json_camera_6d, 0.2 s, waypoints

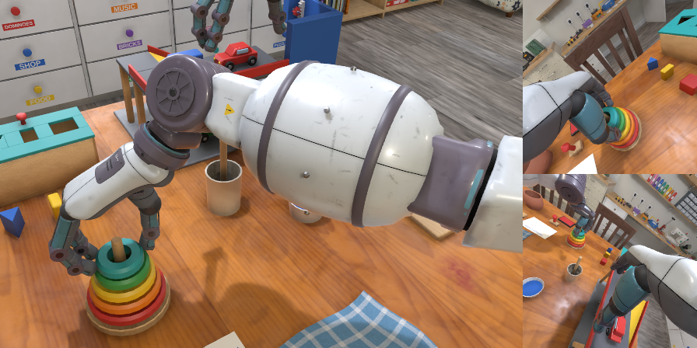R -28 -244 815, -4 77 63, -84 31 -44, 119, tips 21 -14 152, 30 130 154, 6 130 155. L -196 98 637, -4 78 63, 92 -21 32, 55, tips 22 -17 153, 31 -90 154, 6 -96 155. Camera 593, 4 -77 -63
{"right": {"position": [-0.028, -0.244, 0.815], "rotation": [0.540, 0.552, -0.636, -0.841, 0.314, -0.441], "gripper": 0.119, "thumb": [0.021, -0.014, 0.152], "index": [0.030, 0.130, 0.154], "middle": [0.006, 0.130, 0.155]}, "left": {"position": [-0.196, 0.098, 0.637], "rotation": [-0.384, -0.593, 0.708, 0.923, -0.213, 0.322], "gripper": 0.055, "thumb": [0.022, -0.017, 0.153], "index": [0.031, -0.090, 0.154], "middle": [0.006, -0.096, 0.155]}}

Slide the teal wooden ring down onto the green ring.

{"right": {"position": [-0.028, -0.244, 0.815], "rotation": [0.540, 0.552, -0.636, -0.841, 0.314, -0.442], "gripper": 0.119, "thumb": [0.021, -0.014, 0.152], "index": [0.030, 0.130, 0.154], "middle": [0.006, 0.130, 0.155]}, "left": {"position": [-0.193, 0.080, 0.622], "rotation": [-0.384, -0.593, 0.708, 0.923, -0.213, 0.322], "gripper": 0.070, "thumb": [0.022, -0.010, 0.153], "index": [0.031, -0.101, 0.155], "middle": [0.006, -0.104, 0.155]}}
